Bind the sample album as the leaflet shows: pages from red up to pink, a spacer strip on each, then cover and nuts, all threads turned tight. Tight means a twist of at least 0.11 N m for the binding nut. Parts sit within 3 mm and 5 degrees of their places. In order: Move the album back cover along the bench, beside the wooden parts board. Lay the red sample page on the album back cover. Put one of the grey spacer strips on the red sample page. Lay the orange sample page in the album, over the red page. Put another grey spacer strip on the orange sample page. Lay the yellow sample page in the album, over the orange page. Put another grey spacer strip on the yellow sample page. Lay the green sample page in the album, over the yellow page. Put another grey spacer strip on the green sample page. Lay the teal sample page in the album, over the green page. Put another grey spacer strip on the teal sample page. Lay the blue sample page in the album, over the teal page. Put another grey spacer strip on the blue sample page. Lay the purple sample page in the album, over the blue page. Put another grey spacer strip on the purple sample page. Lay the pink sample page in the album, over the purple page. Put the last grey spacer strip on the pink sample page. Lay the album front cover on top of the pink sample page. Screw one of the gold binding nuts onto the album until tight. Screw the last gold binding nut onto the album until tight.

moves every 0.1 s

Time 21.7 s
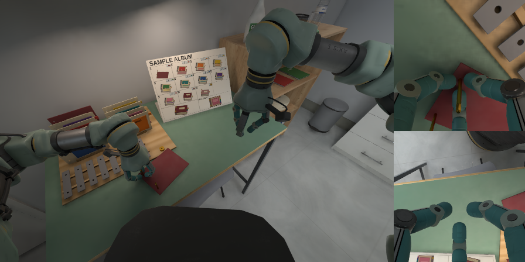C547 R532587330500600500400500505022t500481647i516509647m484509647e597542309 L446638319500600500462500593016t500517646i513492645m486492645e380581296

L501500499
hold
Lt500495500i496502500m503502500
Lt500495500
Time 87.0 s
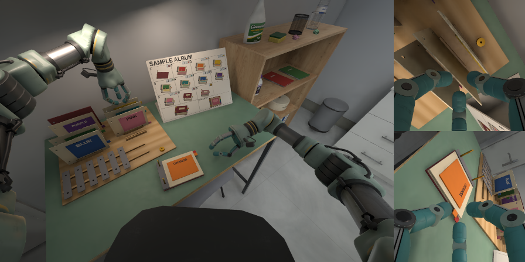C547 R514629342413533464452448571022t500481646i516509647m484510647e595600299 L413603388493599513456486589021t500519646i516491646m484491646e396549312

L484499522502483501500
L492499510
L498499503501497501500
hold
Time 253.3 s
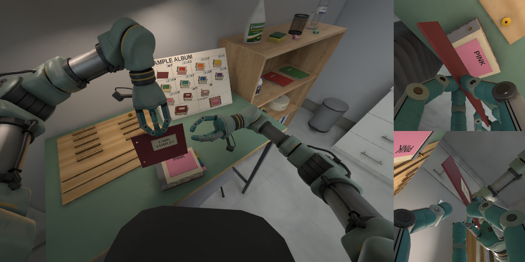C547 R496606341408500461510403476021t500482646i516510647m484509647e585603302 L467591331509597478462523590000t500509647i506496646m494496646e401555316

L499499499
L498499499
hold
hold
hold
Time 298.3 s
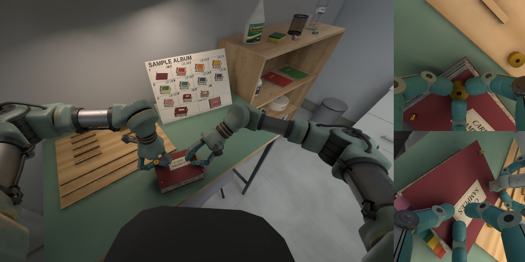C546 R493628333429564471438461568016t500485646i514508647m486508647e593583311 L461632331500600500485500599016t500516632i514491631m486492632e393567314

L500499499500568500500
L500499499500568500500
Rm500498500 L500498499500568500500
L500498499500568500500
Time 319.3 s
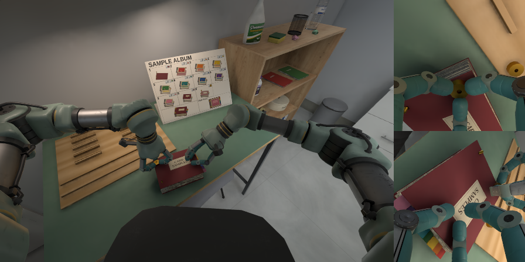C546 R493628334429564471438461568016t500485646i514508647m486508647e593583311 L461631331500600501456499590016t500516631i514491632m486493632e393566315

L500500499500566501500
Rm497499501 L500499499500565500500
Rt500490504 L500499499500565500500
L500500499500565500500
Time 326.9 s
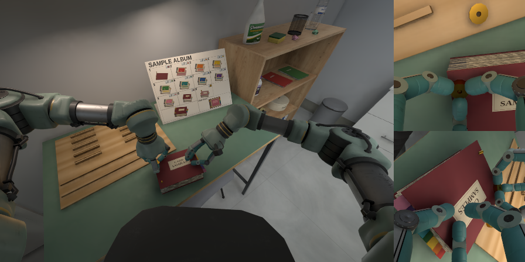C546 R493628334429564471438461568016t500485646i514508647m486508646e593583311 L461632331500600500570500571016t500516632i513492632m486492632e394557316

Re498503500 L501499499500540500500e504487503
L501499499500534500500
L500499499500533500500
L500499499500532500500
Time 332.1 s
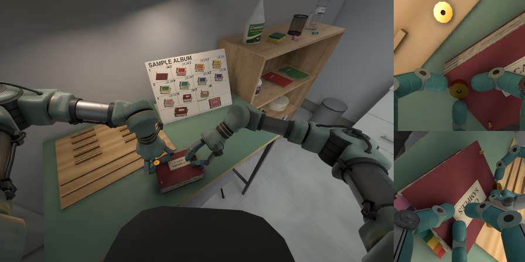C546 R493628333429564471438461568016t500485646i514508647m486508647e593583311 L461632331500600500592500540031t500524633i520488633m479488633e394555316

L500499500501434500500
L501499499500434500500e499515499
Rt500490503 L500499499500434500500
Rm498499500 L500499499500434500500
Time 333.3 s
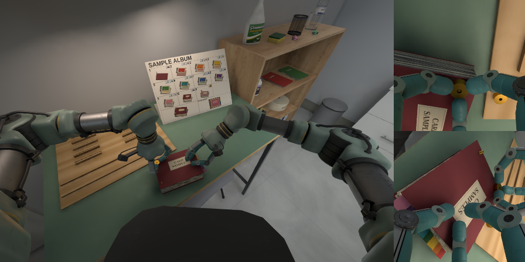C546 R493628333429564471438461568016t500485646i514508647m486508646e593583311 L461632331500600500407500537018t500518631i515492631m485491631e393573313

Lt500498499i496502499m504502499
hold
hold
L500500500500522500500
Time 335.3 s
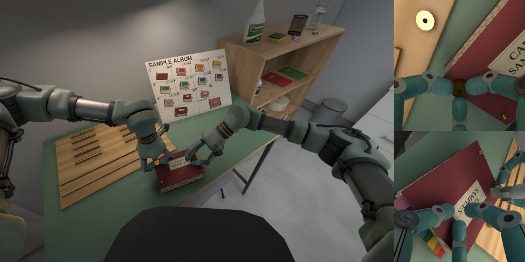C546 R493628334429564471438461568016t500485646i514508647m486508647e593583311 L460632331500600500600500492016t500517631i513491631m486492631e395551317

Rm498500500 L501500499500564500500
L501500499500564500500m504500499
L501500499500563500500t500498500m505500498
L501500499500563500500i496505497m506501498
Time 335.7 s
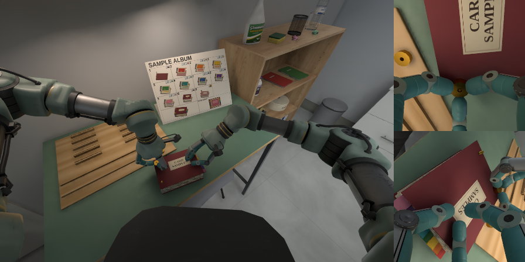C546 R493628333429564471438461568016t500485646i514508647m486508647e593583311 L460632331500600500573500431017t500517631i514491632m486492631e397546317

L501500499500564500500
L501501499500564500500t500498499
L501501499500564500500m506501497
L500501498500563501500t500497499i495504497
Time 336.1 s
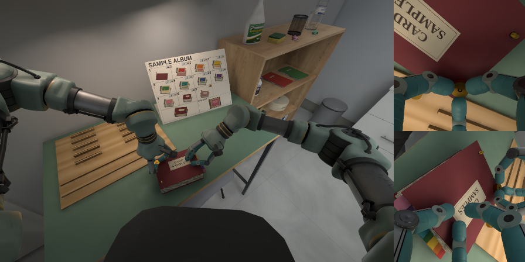C546 R493628333429564471438461568016t500485646i514508647m486508647e593583311 L461632331500600500504500400016t500517631i513492631m486492632e399541318

L500501498500560501500t500496498i495505496m507502496
L500501498500542501500
L500501499500522500500i493506495m509503495
Lt500495497
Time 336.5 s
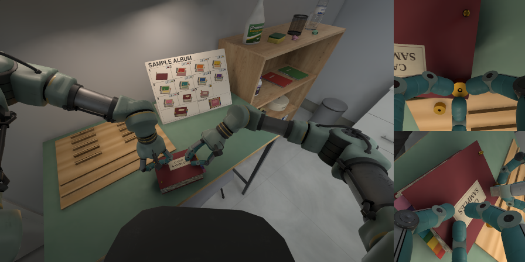C546 R493628333429564471438461568016t500485646i514508647m486508647e593583311 L461632331500600501444500417016t500517632i513492631m486492632e401538318

Lt500494497i492507494m510504494
hold
L500499499t500493496i491507493m511504493
Li490508493m512505493
Lt500492495i489508492m513505492
hold
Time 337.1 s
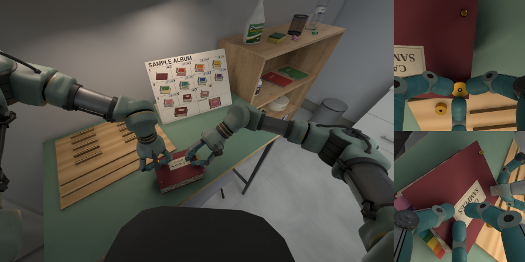C546 R493628333429564471438461568016t500485646i514508647m486508647e593583311 L461631331500600501442500419016t500517632i513492632m487492632e401537318

Li490507492m512505492
Lt500497498i495503497m505502497
Lt500501500i501500500m499500500
Lt500502500i502499500m498499500
Lt500504500i503498500m497498500
Lt500505500i504497500m496498500
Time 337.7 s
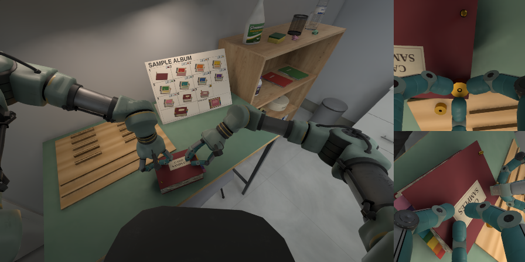C546 R493628333429564471438461568016t500485646i514508647m486508647e593583311 L461631331500600501442500419019t500519632i515492632m485491632e401538318

Lt500504500i505497500m495497500
Lt500503501i504498501m496498501
Rt500491504m498499500
hold
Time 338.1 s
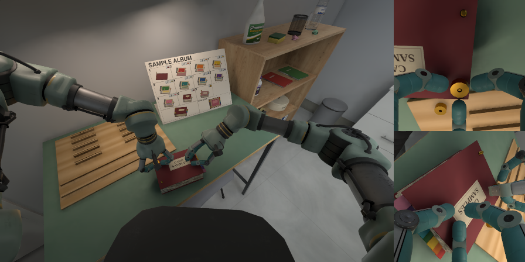C546 R493628333429564471438461568016t500485646i514508647m486508646e593583311 L461632331500600501442501419030t500523633i520489632m481488632e401538318

Lm499500500
Rt500490504 L500500499500494500500
R500504499m498499501 L500501499500486500500
L500501499500469500500
L500500499500453500500
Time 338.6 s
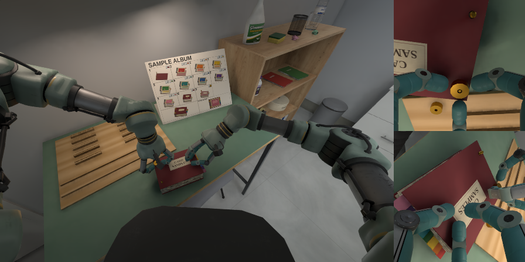C546 R493628333429564471438461568016t500485646i514508647m486508646e593583311 L461632331500600501455500411030t500523633i520489632m480489632e400539318

L500500499500441500500
L500499499500437500500
Rt500490503m498500501 L500499499500436500500
L500499500500436499500
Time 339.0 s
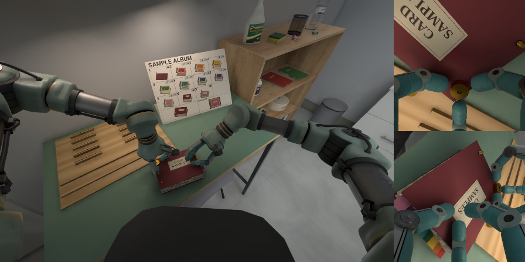C546 R493628333429564471438461568016t500485647i514508647m486508647e593583311 L461632331500600500517500401030t500523633i520489632m480489632e398544318

L500499499500436499500
Rt500491503 L500499499500436500500
L500499499500435500500
Rm498501501 L500500499500435500500
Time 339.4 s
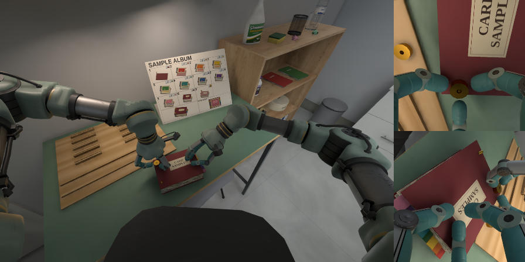C546 R493628333429564471438461568016t500484646i514508647m486507647e593583311 L461632331500600500587500450030t500523633i520489632m480489632e396549317

L500499499500435500500
L500499499500436500500
L500499500500436500500
L500499499501436500500
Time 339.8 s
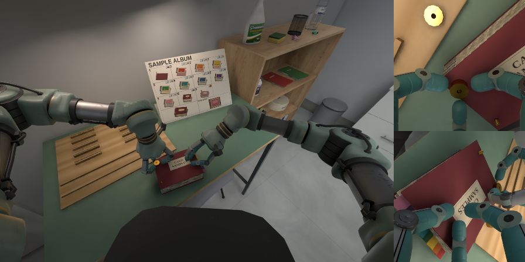C546 R493628333429564471438461568016t500484646i514508647m486508647e593583311 L460632331500600500597500526030t500523633i520489632m480489632e394555316

L500499500501436500500
L501499499500436500500e499514499
Rt500492503m498501500 L501499499500435500500
L501499499500435500500
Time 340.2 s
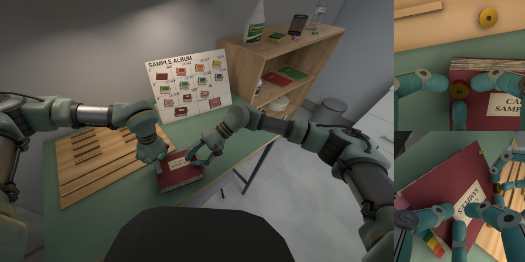C546 R493628333429564471438461568016t500484646i514508647m486508647e593583311 L461632331500600500550500587030t500523633i520489632m480489632e393560315

L500500499500435500500
L500500499500436500500
R501505499 L500499499500436500500
L500499499500436500500
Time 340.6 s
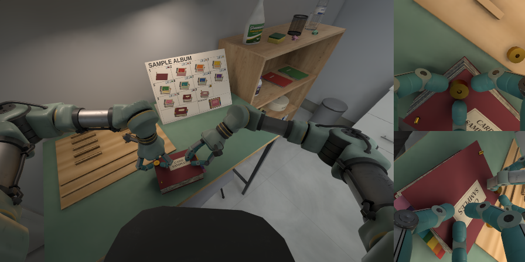C546 R493628333429564471438461568016t500485646i514508647m486508646e593584311 L461632331500600500484500599030t500523633i520489632m480489632e393567314

Rm498501501 L500499499500436500500
Rt500491504 L500499500500436500500
L500499500500435500500
Rm498500501 L501499500500435500500t500497500i498501500m502501500
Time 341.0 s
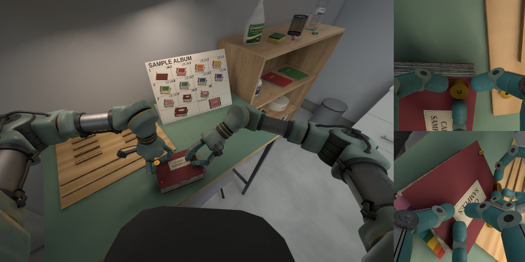C546 R493628334429564471438461568016t500485646i514508647m486509646e593584311 L460632331500600500419500559030t500523633i520489632m480489632e393574313

Rt500491504 L501499499500435500500t500489500i491505500m509505500
L501499499500437500500t500496498i495503498m505503498
L500499499500454500500t500499500i499501500m501501500
L500499499500475500500t500500499i498501499m502501499
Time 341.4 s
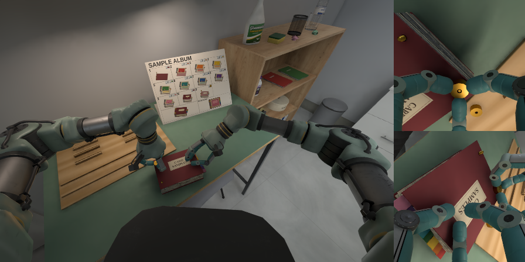C546 R493628334429564471438461568016t500485646i514508647m486509647e593584311 L461632331500600500402500478019t500518632i515492632m485491632e393580312

R500504499m499499501 Lt500497499i494503498m505503498
Lt500496498i494503497
Li495502498
L500500499500501500500t500498499i496502498
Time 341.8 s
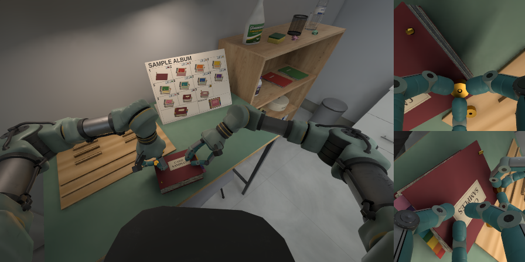C546 R493628334429564471438461568016t500485646i514508647m486508647e593583311 L461632331500600500404500472017t500517632i514492632m486492632e393581312

L500500499500511500500
Rt500491503 L500500499500524500500
L500500500500535500500
L500501500500539500500
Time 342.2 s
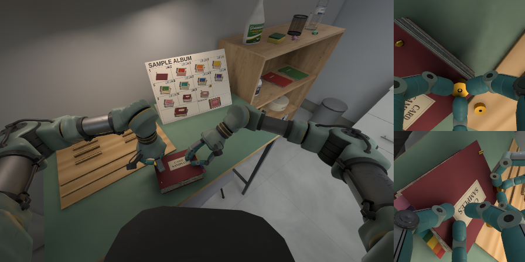C546 R493628334429564471438461568016t500484646i514508647m486508647e593583311 L461632331500600500400500499016t500517631i513491632m486493632e393579312

L500501499500540500500
Rm499499500 L500501499500541500500
L500501499500541500500i497505497m505500498
L500501499500541500500
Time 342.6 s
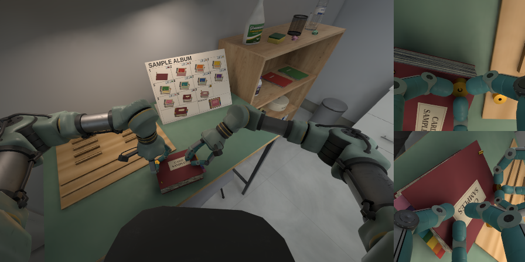C546 R493628334429564471438461568016t500484646i514508647m486508647e593583311 L461632331500600500411500546016t500517632i513491631m486493631e393575313

L499501500500540500500
L499501500500540500500
L499501500500541500500
Rm499500499 L500501500500541500500t500496499i495506497m507501497
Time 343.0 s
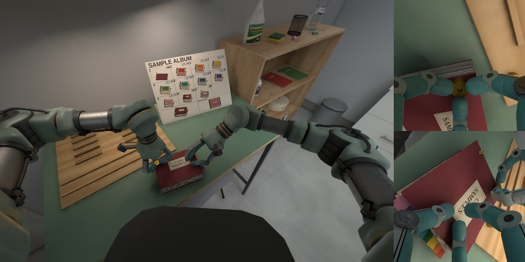C546 R493628334429564471438461568016t500484646i514508647m486508647e593583311 L461632331500600500443500582016t500517631i513491631m486493631e392570314

L500501500500541500500
L500501500500540500500
L500501500500540500500t500495498i494507496m507502496
Rm500500501 L500501499500541500500t500495497i494508495m508503495
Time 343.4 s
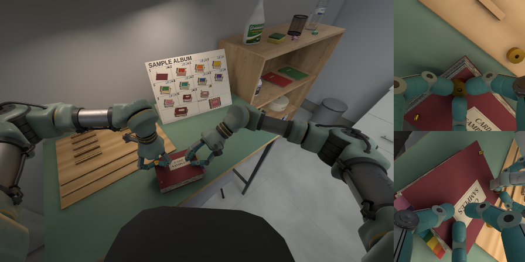C546 R493628334429564471438461568016t500485646i514508647m486508646e593584311 L461632331500600500487500599016t500517632i514491632m487492631e393567315

L500501499500541500500i493508494m509503495
L500501499500541500500
L500501500500541500500t500493496i491509493m510504494
L500501500500541500500e503487503
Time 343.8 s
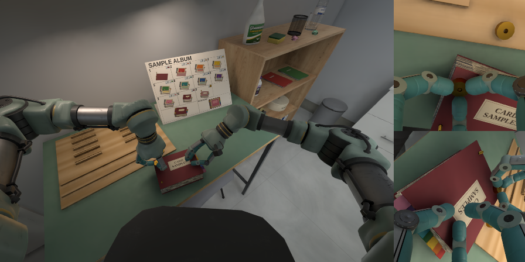C546 R493628334429564471438461568016t500485646i514508647m486508647e593583311 L460632331500600500535500594016t500517632i514492632m487492631e393563315

L500501500500541500500i490510492m511504493
L500501500500541500500t500492495m512505492
L500501500500541500500t500491495i489511491m513505492
L500501500500541500500
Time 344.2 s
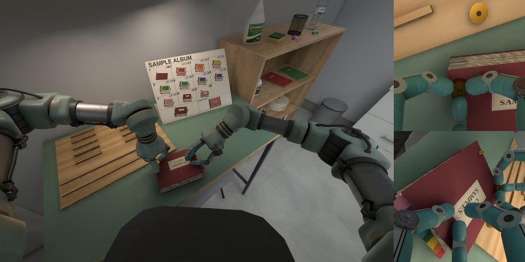C546 R493628334429564471438461568016t500485646i514508647m486508647e593583311 L460631331500600500570500571016t500517632i514492632m487492631e393558316

L501501500500540500500t500490494i488512489m514506490
L501501500500540500500
L501501500500534500500t500489493i487513488m515507489
L501501499500525500500
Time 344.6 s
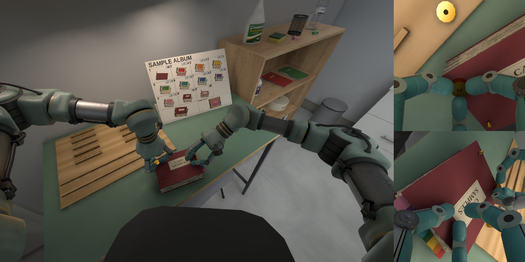C546 R493628334429564471438461568016t500485646i514508647m486508647e593583311 L460631331500600500596500529016t500516632i514492632m487492631e394555316

L501501499500518500500i485513487m516507488
L501501499500515500500t500488492i485514486m517508487
L501501499500515500500
L501501499500514500500t500487492i484515485m518508486
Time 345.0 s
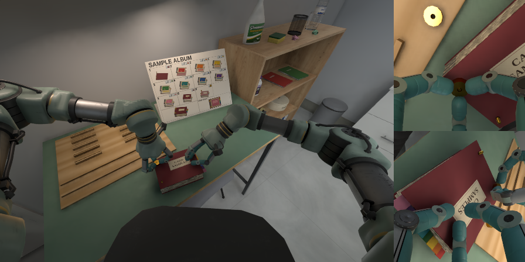C546 R493628334429564471438461568016t500485646i514508647m486508647e593583311 L460631331500600500599500512016t500516631i514492632m487492631e395553317

L501501499500514500500
L501501500500514500500t500486491i482515484m519509485
L501501500500514500500
R501504498 L501501500500514500500t500485490i481516482m520510483
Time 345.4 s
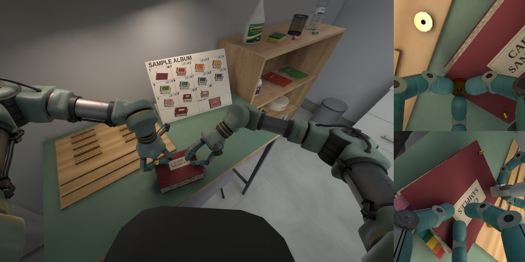C546 R493628334429564471438461568016t500485646i514508647m486508647e593583311 L460631331500600500600500498016t500516632i514492632m487492631e395552317

L501501499500514500500
L501501499500515500500t500484489i480516481m521511482
L501501499500522500500
L501501499500530500500
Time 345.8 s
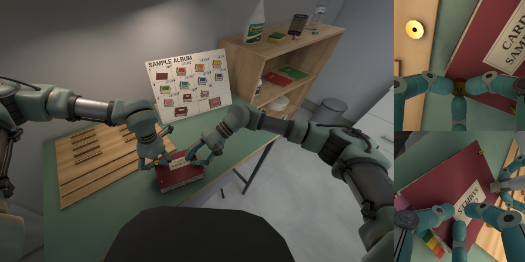C546 R493628334429564471438461568016t500485646i514508647m486508647e593583311 L460631331500600500598500480016t500516632i514492632m487492631e395551317

L501501499500537500500
Rm500500499 L501501499500540500500
L501501499500541500500
L501501499500541501500
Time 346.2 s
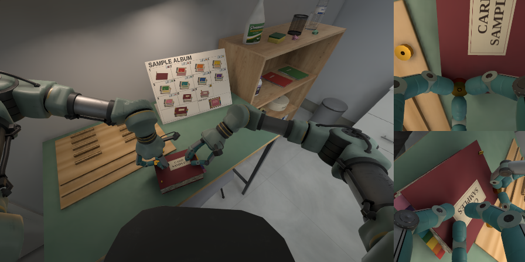C546 R493628333429564471438461568016t500485646i514508647m486508646e593583311 L460631331500600500576500435016t500516632i514492632m487492631e396548317

Rm500500501 L501501499500541501500
Rm500500501 L501501499500541500500
L501501499500534500500
L501501499500525500500i480517480m522511481
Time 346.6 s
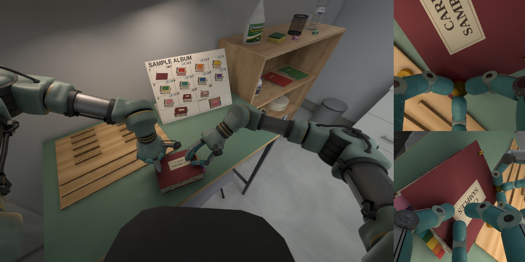C546 R493628333429564471438461568016t500485646i514508647m486508647e593583311 L460631331500600500541500409016t500516632i514492632m487492632e397545317

L501501499500518500500
L501501499500515500500
L501501499500514500500
L501501498500514500500e505494502
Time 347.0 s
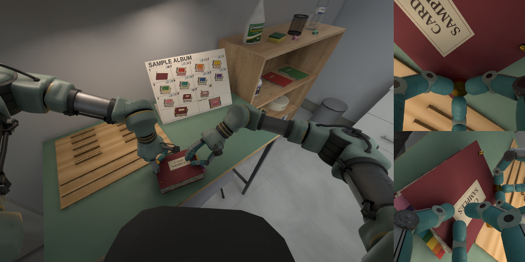C546 R493628333429564471438461568016t500485646i514508647m486508647e593583311 L460631331500600500524500403016t500516632i514492632m487492632e398544317

L501501498500514500500
L501501498500515500500
L501501499500514501500
L501501499500514500500
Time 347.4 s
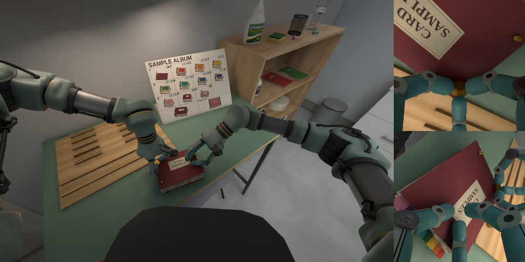C546 R493628333429564471438461568016t500485646i514508647m486508647e593583311 L460631331500600500508500400016t500516632i514492632m487492632e399541317

L501501498500514500500
L501501498500515500500
L501501498500515500500
L501501498500514500500
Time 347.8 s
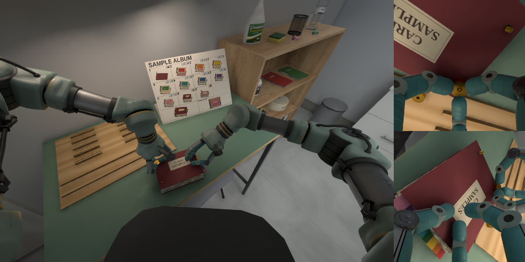C546 R493628333429564471438461568016t500485646i514508647m486508647e593583311 L460631331500600500492500400016t500516632i514492632m487492632e399540318

L501501498500514500500
L501501498500514500500
L501501498500515500500
L501501498500514500500
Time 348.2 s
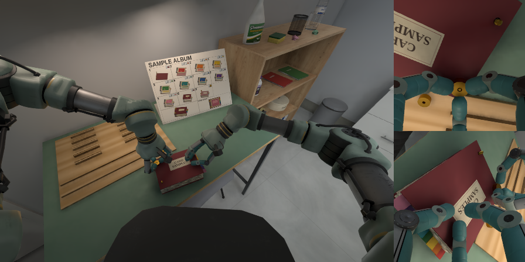C546 R493628333429564471438461568016t500485646i514508647m486508647e593583311 L461631331500600500479500402016t500516632i514492632m487492632e400540318

L500501498500515501500
L500499499500496500500
hold
hold
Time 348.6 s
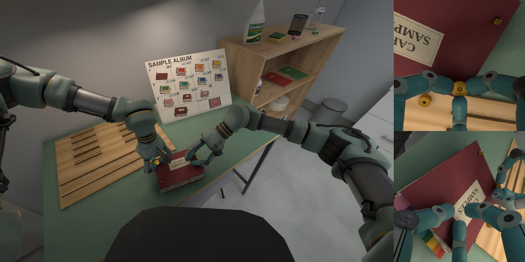C546 R493628333429564471438461568016t500485646i514508647m486508647e593583311 L460631331500600500479500402016t500517632i514492632m487493632e399539318

Rt500490504
hold
L501500499500505500500t500483488i480517479m521509481
L501499499500512500500
L501499499500519500500
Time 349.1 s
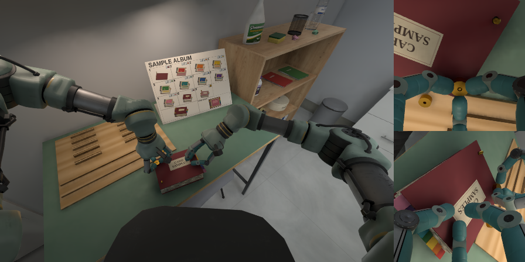C546 R493628333429564471438461568016t500485646i514508647m486508647e593583311 L461631331501600500475500403016t500517632i514492632m487493632e400539318

L500500499501522500500
L500500499501521500500
L500500499500517500500
L500500499500512500500
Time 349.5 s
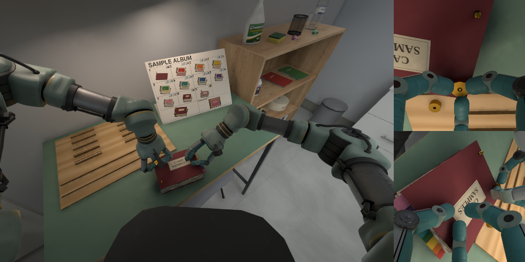C546 R493628333429564471438461568015t500485646i514508647m486508647e593583311 L461631331501600501454501411016t500517632i513492632m485494632e400538318

L500500499500509500500i481518478m525506480
L500500499500508500500
L500500499500508500500
L500500499500510500500
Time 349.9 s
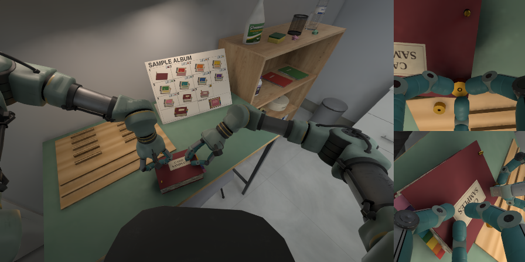C546 R493628333429564471438461568015t500485646i514508647m486508647e593583311 L461631331501600500444501417016t500516632i514492632m485494632e400537318

L500500499500515500500
L500500499500516500500
L500500500500512500500
hold
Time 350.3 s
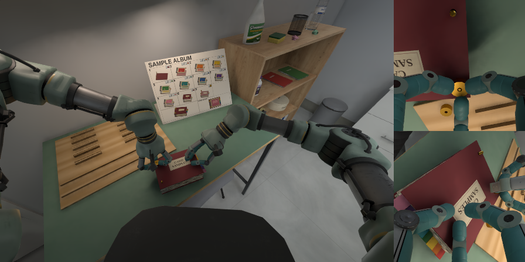C546 R493628333429564471438461568016t500485646i514508647m486508647e593583311 L461631331501600500431500427016t500516632i514492632m485494632e401536318

L500499499500500500500
Lt500484488i481518478m525505480
hold
Rt500489504
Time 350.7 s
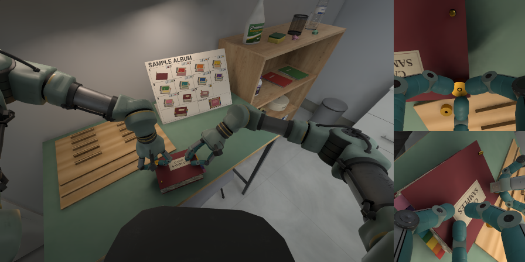C546 R493628333429564471438461568016t500485646i514508647m486508647e593583311 L461631331501600500432500427016t500516632i514493632m485494632e401537318

hold
Lt500486489i480515480m523507481
Lt500493496i491508493m511503494
Lt500501500i500500501m500500501
Lt500502500i501499500m499499500
Lt500503500i503498500m497498500
Lt500505500i504498500m496497500
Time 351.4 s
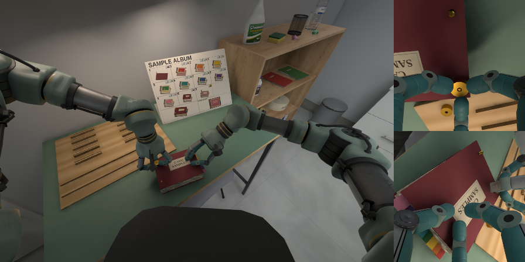C546 R493628333429564471438461568016t500485646i514508647m486508647e593583311 L461631331501600500432500427019t500518632i515492632m484493632e401536318

Lt500506500i506496500m494496500
Lt500505500i505497500m496496500
Lm497496500
hold
